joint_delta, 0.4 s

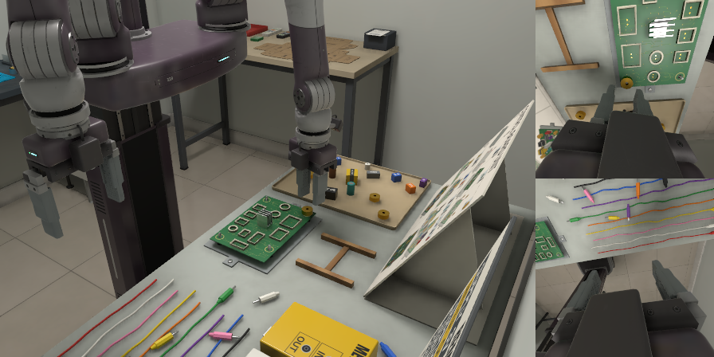R joints 45 16 31 106 0 27 -46, 299 -428 243, 0 1 -100, 0 -100 -1, 94. L joints -25 53 26 88 0 13 -81, 410 22 70, 0 0 -100, -96 27 0, 35. Torso joints 835. Base. Camera 833 -740 606, -50 71 -50, 82 57 -2

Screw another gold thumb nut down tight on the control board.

R500500500500500500500500 L611493487485497534865500 B500500500
